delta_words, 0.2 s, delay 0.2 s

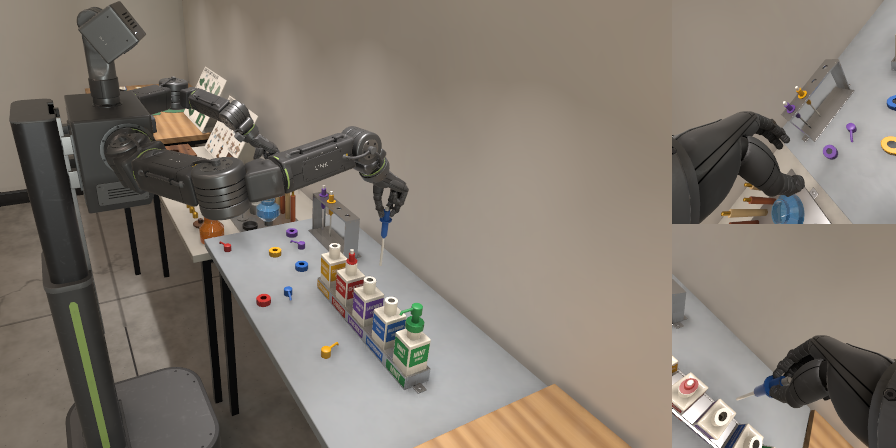R 134 500 1051, 0 100 0, 84 0 55, 8, tips 13 28 105, 20 48 105, 5 50 106, -9 36 47, -18 35 43. L -195 597 1538, 0 100 0, -97 0 -23, 45, tips 12 -11 104, 20 -68 105, 5 -68 106, -8 -34 55, -18 -33 50. Base. Camera 829, 2 45 89, 100 -4 0

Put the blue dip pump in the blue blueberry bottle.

R right 21 down 17 near 91 tipaway 0 close 8t501513496i499496499m500492496r500499500l500500500 L right 0 open 1t500500500i500501500m500500500r500500500l500500500 B500500500
